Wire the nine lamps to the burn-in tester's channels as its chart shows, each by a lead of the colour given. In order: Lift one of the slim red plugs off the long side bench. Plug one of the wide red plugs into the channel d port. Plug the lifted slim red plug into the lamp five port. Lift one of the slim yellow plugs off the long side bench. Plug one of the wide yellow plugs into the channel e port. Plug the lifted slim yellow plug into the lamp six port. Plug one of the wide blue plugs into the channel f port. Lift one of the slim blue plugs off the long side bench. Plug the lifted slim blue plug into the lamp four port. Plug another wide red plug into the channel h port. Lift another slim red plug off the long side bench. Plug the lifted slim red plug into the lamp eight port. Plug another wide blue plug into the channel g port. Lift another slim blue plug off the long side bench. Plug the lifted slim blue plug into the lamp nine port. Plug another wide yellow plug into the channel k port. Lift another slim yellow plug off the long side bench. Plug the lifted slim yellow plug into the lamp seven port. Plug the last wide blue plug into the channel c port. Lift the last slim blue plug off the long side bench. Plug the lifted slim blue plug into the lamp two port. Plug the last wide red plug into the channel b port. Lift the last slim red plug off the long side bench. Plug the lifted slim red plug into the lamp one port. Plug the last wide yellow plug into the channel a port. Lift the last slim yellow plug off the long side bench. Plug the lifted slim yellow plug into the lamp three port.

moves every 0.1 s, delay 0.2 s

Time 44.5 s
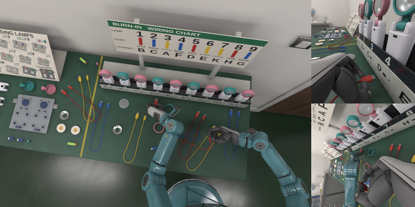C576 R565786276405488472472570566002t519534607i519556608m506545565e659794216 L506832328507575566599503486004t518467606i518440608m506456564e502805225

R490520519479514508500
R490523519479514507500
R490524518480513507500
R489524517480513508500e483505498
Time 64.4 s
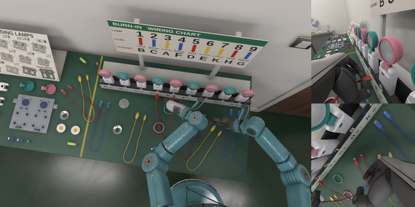C576 R572802300405524520525597505012t518528606i517566608m506543574e654778231 L528806327502582558599507486001t517465606i519443608m507455563e503788245

L501500503500499500500
L501500506499498499500
L502500511499497498500
L502501513499496497500e511490509
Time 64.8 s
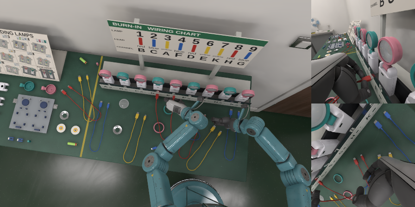C576 R572802300405524520525597505012t518528606i517566608m506543574e654778231 L528806328501582557599507487001t518465606i519443608m507455563e504787245

L502500511499496497500
L502500508499498498500
L501500504499499499500
hold
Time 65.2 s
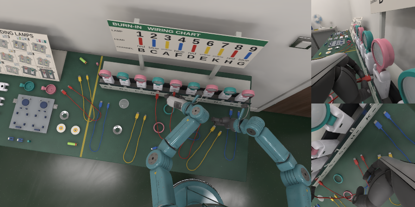C576 R572802300405524520525597505012t518528606i517566608m506543574e654778231 L529806333502583556600503493001t518465606i519443608m507455563e509783249

hold
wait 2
L500500501499501500500
L500500502
hold
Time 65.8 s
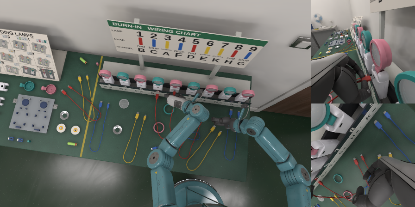C576 R572802300405524520525597505012t518528606i517566608m506543574e654778231 L529806333502583555600502493001t518465606i519443608m507455563e509783249

L500500502
hold
L501500503
L501500503
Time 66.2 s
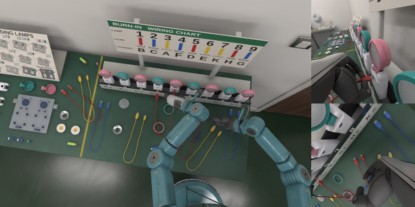C576 R572802299405524520525597505012t518528606i517566608m506543574e654778231 L529807334502584555600502492001t517465606i519443608m507455563e509783250

L501500503
L501500503
hold
L501499503
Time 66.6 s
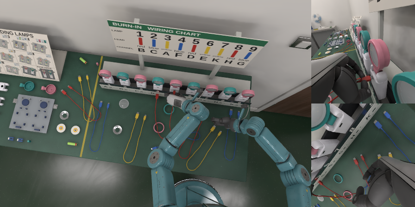C576 R572802299405524520525597505012t518528606i517566608m506543574e654778231 L529807334502584555600502492001t517465606i519443608m507455563e510783250

hold
hold
hold
L501499504499499499500
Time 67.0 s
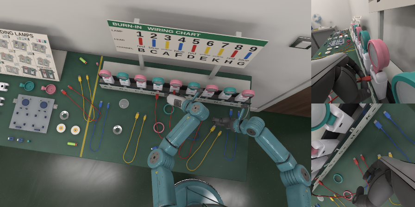C576 R572802299405524520525597505012t518528606i517566608m506543574e654778231 L529807335502584555600502492001t517465606i519443608m507455563e510782250

L502499505498497498500
L502499506498498499500
L501500506t505482490
hold
L501499505
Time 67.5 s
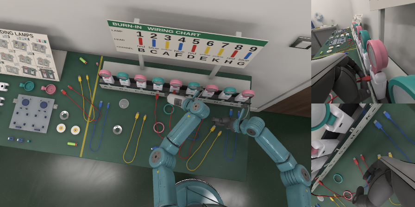C576 R572802299405524520525597505012t518528606i517566608m506543574e654778231 L529807335502585553600501495000t516465605i519443608m507455563e512781251

hold
hold
L501499505500499498500
L502499506499499497500
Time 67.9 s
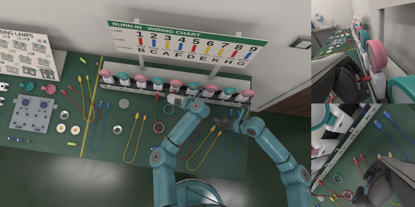C576 R572802299405524520525597505012t518528606i517566608m506543574e654778231 L529807335502585552600501495000t516465605i519443608m507455563e512781251

hold
L501499507
L501499506
L501499506
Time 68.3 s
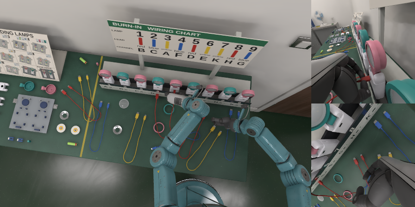C576 R572802299405524520525597505012t518528606i517566608m506543574e654778231 L529807336503586551600498496000t517465605i519443608m507455563e513780252

hold
hold
L500499504
L500500502t505486494i504516489
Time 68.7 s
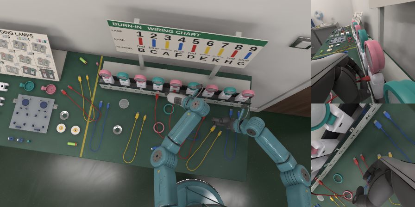C576 R572802299405524520525597505012t518528606i517566608m506543574e654778231 L529807336503586551600498496000t516465605i519443608m507455563e513780252

L500500501t502495498i501506497
Lt500501500i500499500
L500500502t500501500
Lt500502500i500498500
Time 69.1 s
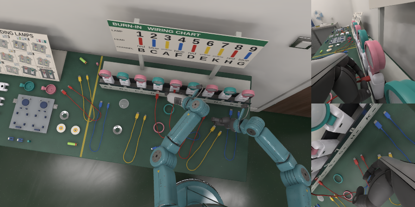C576 R572802299405524520525597505012t518528606i517566608m506543574e654778231 L529806336504585552600498496001t516465605i518443608m507455563e513780251

Lt500503501i500498500
Lt500506501i499493499m500500502
Lt500507500i499492499m500501506
Lt501503500i499495500
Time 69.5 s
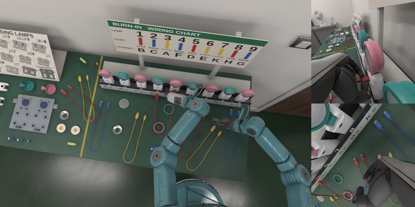C576 R572802300405524520525597505012t518528606i517566608m506543574e654778231 L529807337504586552600498496005t516468606i518440608m507455563e513780252

Lm500500506
Lm500500506
hold
hold
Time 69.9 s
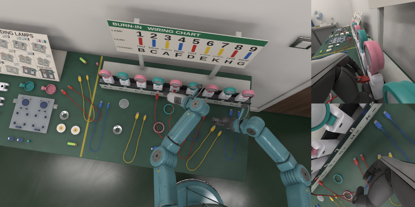C576 R572802300405524520525597505012t518528606i517566608m506543574e654778231 L529807337504586552600498496012t517472606i517434608m507456570e513780252

R503501499502498499500 L500498499
R506502498505496498500 L500495497
R511503497509492497500 L500488492
R515504495513487496500 L503483486500502500500
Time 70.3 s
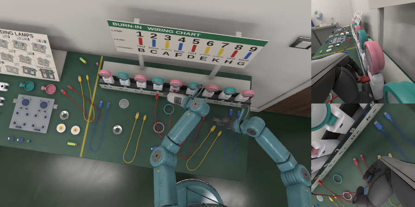C576 R573802299405524518526596509012t518528606i517566608m506543574e656778231 L529806336504586552600498496012t517472606i517434608m507456574e513780252

R519505493516485495500 L512484481501507500500
R520506493517484494500 L523490478501513500500
R520505493518483494500e521499491 L535501476502519499500e490514489
R520505493518483494500e521498491 L543510475502524498500e490516487
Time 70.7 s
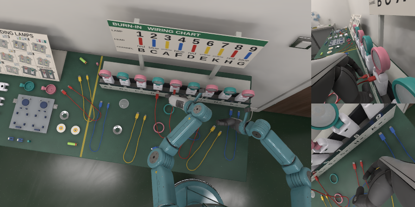C576 R580804296404528506529591531012t518528606i517566608m506543574e661779228 L533800330507585552599498489012t517472606i517434608m507456574e510782250

R520505493518483494500 L547514475502527499500e492517486
R520505493517483494500 L549515475502528499500e494516486
R520505493517483494500 L548515475502527498500e495514487
R520505492518483495500 L548515476502527498500e496512488
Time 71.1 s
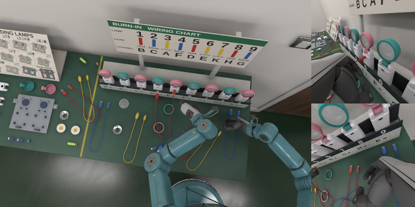C576 R588807293408538491525575561012t518528606i517566608m506543574e670779224 L552804319527583549589498454012t517472606i517434608m507456574e506788245

R519505492518483495500 L549515476503527498500e497509490
R520505492518484494500 L549514476503527498500
R519504492518483494500 L545514477502526498500
R519504492518483494500 L541513480502524498500
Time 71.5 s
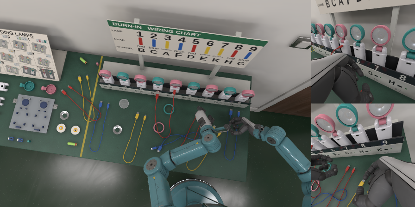C576 R598810288416551480511552585012t518528606i517566608m506543574e678779217 L576811306548580535560499420012t517472606i517434608m507456574e505794239

R519505492517483494500 L531509486501518498500
R519505492517483494500 L519505491501511499500
R519504492518483494500 L509503496
R520505491518484494500 Le498498502
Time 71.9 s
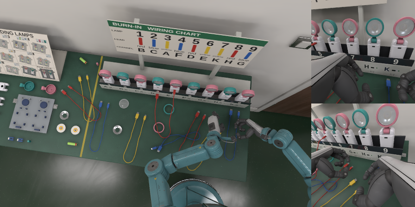C576 R606812285426563475494531595012t518528606i517566608m506543574e683779213 L589814299557579523538500407012t517472606i517434608m507456574e506796238

R519505491517484494500
R516504492515485495500
R511503495511489497500
R507502497507494498500
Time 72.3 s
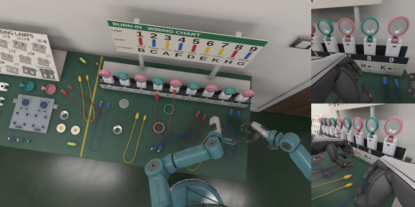C576 R615814281439576477470505595012t518528606i517566608m506543574e688778206 L591815299558579522536500407012t517472606i517434608m507456574e506795238

R504501499503497499500
R501501499
hold
hold
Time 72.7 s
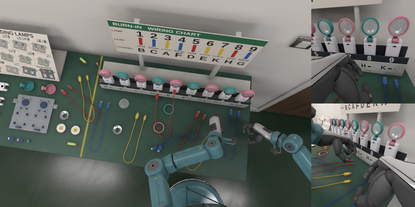C576 R617815280442579478465499593012t518528606i517566608m506543574e689779205 L591815299558579522536500407012t517472606i517434608m507456574e506795238

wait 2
B500499505
B499493518
B498485535
L501500499500501500500 B498479550
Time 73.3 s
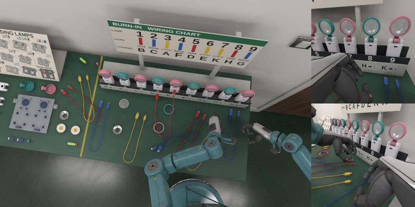C576 R615815281443579477462500593012t518528606i517566608m506543574e689779207 L588815299557579524538500408012t517472606i517434608m507456574e505795236

B498476558
B498475559
B498478553
B498483541
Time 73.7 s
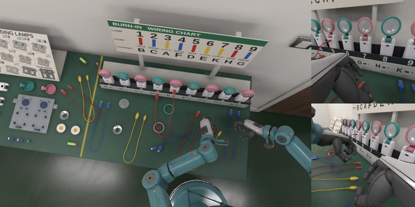C576 R605815284447579468447500585012t518528606i517566608m506543574e690779224 L575815297553579532552500415012t517472606i517434608m507456574e503795222

B499491523
hold
L499500501
hold
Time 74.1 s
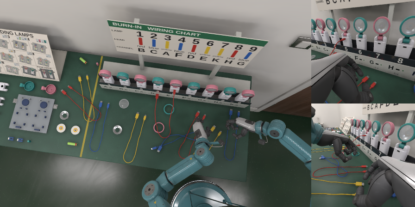C576 R599815285450579463440500580012t518528606i517566608m506543574e689779232 L569815295550579537559500419012t517472606i517434608m507456574e503795214

hold
hold
hold
R499508503500496500500 L502502493500497500500
R497517508500492500500 L504504484500493500500
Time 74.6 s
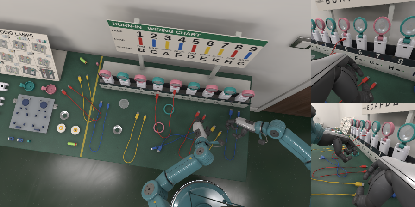C576 R599815285450579464441500581012t518528606i517566608m506543574e689779232 L569815296550579537559500419012t517472606i517434608m507456574e503795215

R495530514499487500500 L508508472499487501500
R494538518499483500500 L510510464499484501500
R494533514500485501500 L509509469499486501500e520514490
R496522509500490500500 L506506479499490501500e514508494
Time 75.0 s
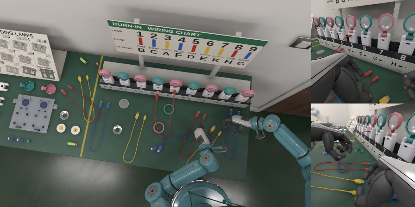C576 R598825289456578456430501571012t518528606i517566608m506543574e681782235 L571817287544579542569500428012t517472606i517434608m507456574e506799212

R499512505500495499500 L504503489499494501500e509503497
L502501496500498500500e503501499
R500501501501500500500
hold
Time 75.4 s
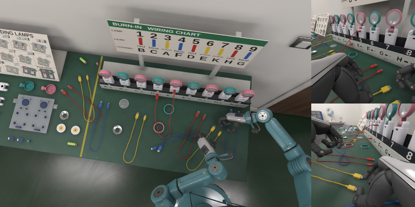C576 R597833292462577450421500561012t518528606i517566608m506543574e667783241 L573819280538580547578500437012t517472606i517434608m507456574e513803208

R500500500
hold
R499503498
R497508496
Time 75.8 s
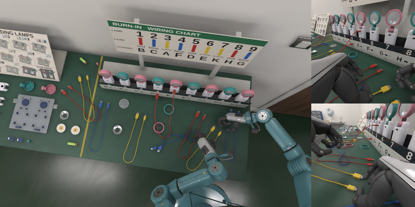C576 R597833292461578450421500561012t518528606i517566608m506543574e667783241 L573819280538580547578500437012t517472606i517434608m507456574e513803208

R494513492500499500500
R492517489
R492516490500499500500
R494512492
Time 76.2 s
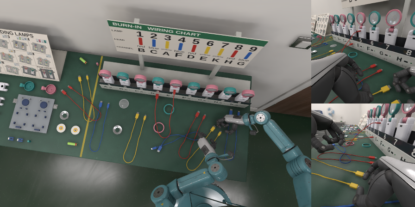C576 R594838289462578450420500560012t518528606i517566608m506543574e666786239 L573819280538580547578500437012t517472606i517434608m507456574e513803208

R496508495
R498508495
R498508495t500504500i501496501
Ri500496501
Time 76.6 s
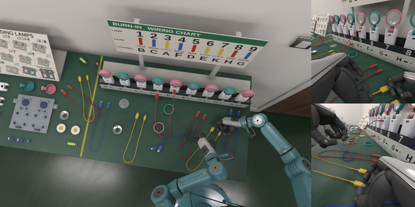C576 R593840288461578451421498561011t518528606i518565607m506543574e665787238 L573819279538580547578500437012t517472606i517434608m507456574e513803208

hold
Rt499502500i500495500
Ri501495500
Rt500503500i501495500
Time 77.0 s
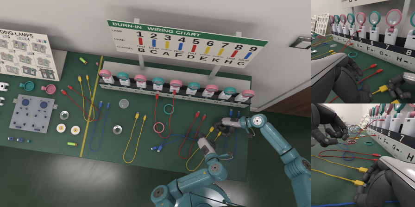C576 R593840287462578450420499560006t518531606i518561608m506543574e665788238 L573819279538580547578500437012t517472606i517434608m507456574e513803208

Rt500504500i501495500
Ri500496501
Rt499501500i499499500
Rt499503499i500497499m500500498
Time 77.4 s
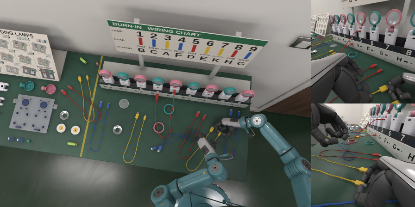C576 R593841287462578450420499560002t519533606i519556608m506543574e665788238 L573819279538580547578500437012t517472606i517434608m507456574e513803208

Rt500505498i501496498m500500497
Rm500500497
R500503498m500500497
R500501498m500500497
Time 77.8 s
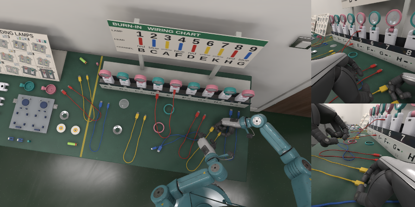C576 R593841287462578450420499560002t519533606i519556608m507543572e665788238 L573819279538580547578500437012t517472606i517434608m507456574e513803208

R500494498
R500485499m500500497
R500479500t499503499i500496498m500500497
R500480500t499502499i500497498
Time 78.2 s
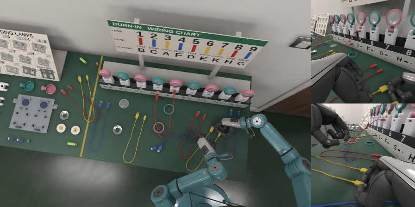C576 R593838287462578450420500560001t518534606i519557608m507543569e667787238 L573819280538580547578500437012t517472606i517434608m507456574e513803208

R500486500m500501499
Rm500501501
hold
hold
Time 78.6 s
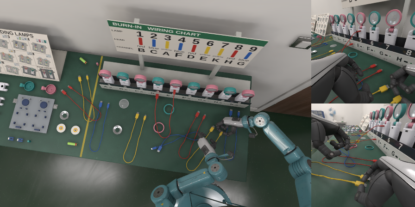C576 R593832287462578450420500560002t518534606i518557608m507544567e669785239 L573819280538580547578500437012t517472606i517434608m507456574e513803208

R495492498500499500500 L494499500500499500500
R488483495500498500500e501492505 L487498500500498500500
R479472492501497499500i501496498m500500499 L477496500500497500500
R474465490501497499500 L467494501501496500500
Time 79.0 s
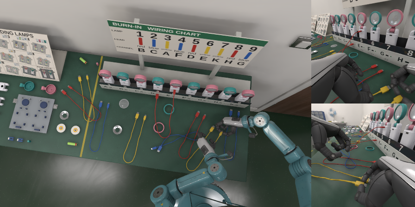C576 R590828286463578449419500559002t518534606i518557608m507544567e669784240 L570819280537580548579500438012t517472606i517434608m507456574e511803208

R476468490500497499500t501503499 L463492501501496499500
R484478493500498500500t501504498i501495498m500500499 L464493501500496499500e474494493
R492489497m500500498 L473495501500497500500
Rt500503499i500496498 L483496501
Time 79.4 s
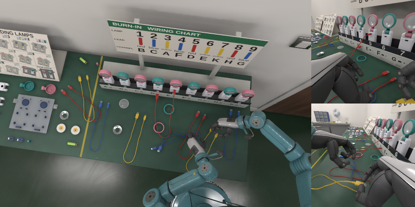C576 R581816282466579449417500556002t518534606i519557608m507544566e668780243 L555816280535579550582500443012t517472606i517434608m507456574e501802204

L492498501500499500500
Rm500500501 L498500500500499500500
hold
hold
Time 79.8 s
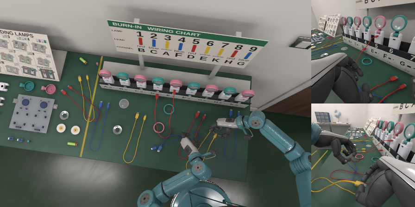C576 R580815282466579449417500556002t518534607i518557608m507544565e668779243 L551815281534579551583500444012t517472606i517434608m507456574e498801203

L500500500
B500500499
B500500489
B500500473
B501499457
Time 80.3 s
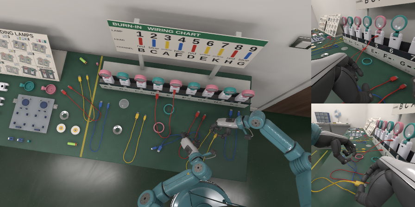C576 R582815282465579449418500557002t518534607i518557608m507544566e669779242 L552815281535579551583500444012t517472606i517434608m507456574e499801205

B501499445
B500499441
B500499444
B501499454
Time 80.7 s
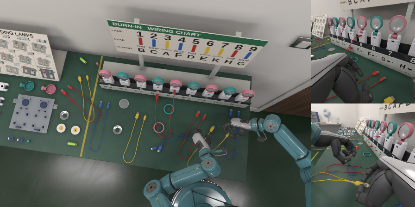C576 R599815282459579454426500567002t518534607i518557608m507544566e678779233 L569815285541579546574500433012t517472606i517434608m507456574e504801215

B501500470
B500500488
hold
hold
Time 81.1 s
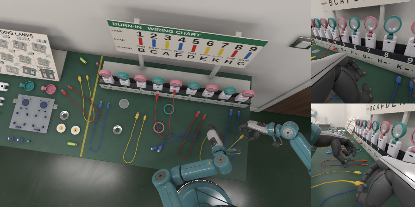C576 R614815280453579460435500576002t518534607i518557608m507544566e688779219 L585815287546579540566500424012t517472606i517434608m507456574e514801227

hold
hold
hold
R498501493500503500500 L497508500500497500500
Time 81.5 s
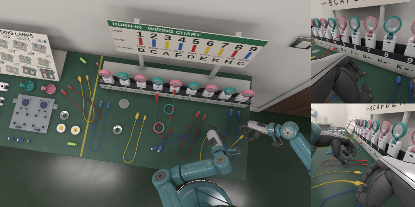C576 R614815280453579460435500576002t518534607i518557608m507544566e688779220 L585815287546579540566500425012t517472606i517434608m507456574e514801226

R496504485500508500500 L493517500500494500500
R492508471500515499500 L489529499499490501500
R488510458500521499500 L485537498499487501500t500503500i500497499
R485511450500524501500 L487533498500489501500e502507488
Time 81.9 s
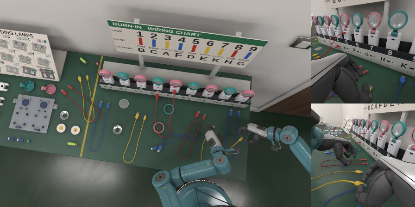C576 R613816276451579464441500581002t518534607i518557608m507544566e691781217 L583820287544579543570500429012t517472606i517434608m507456574e514802224

R484511448500525501500t500505498i501495498m500500499 L491522499500492500500i500498500e501504494
R483512449500524501500t500505497i501495497 L495511500
R484512452500524501500t500506497i501494497m500501498 L498505500
R488509463500520501500
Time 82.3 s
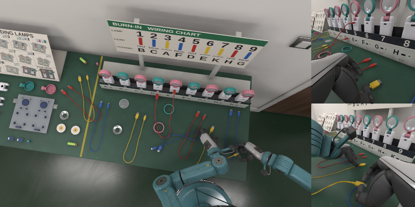C576 R605822253441579485476500597002t518534606i518556608m507544565e700791195 L578832286537580548580499440016t517475606i517431608m507456574e515806219

R493505477500514500500t501507497i502493496
R496504490500507500500t501506497i501494496m500500499
R498502497t501504498i501496497
Rt500503499i500496498m500499500
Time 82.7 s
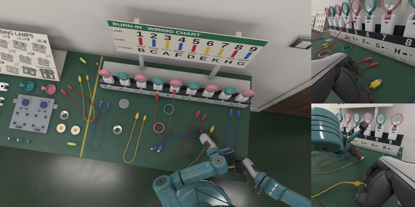C576 R601825242438579499498500600002t518534606i519556608m507545563e694801182 L578833287537580548580499440016t517475606i517431608m507456574e514806219

Rm500499502
L500500500500499500500
L502502501500497500500
L504505502500494500500
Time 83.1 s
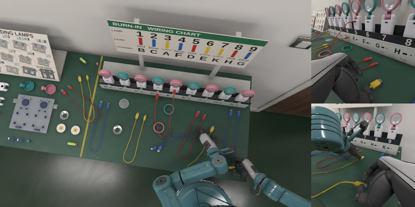C576 R601825242438579499498500600002t517534607i518557609m507544565e694801182 L578833287536580548580500440016t517475606i517431608m507456574e515806219

L507511505500491500500
L509516507500488501500
L509516508500490501500
L507514508500495500500
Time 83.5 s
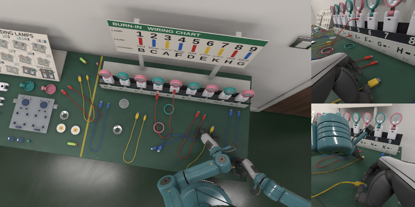C576 R601825242438579499498500600002t517534607i518557609m507544565e694801182 L580837289530580552587500451016t517475606i517431608m507456574e523807219

L503510506
R500500500 L501505503
L501505502
Lt500499501i500501501
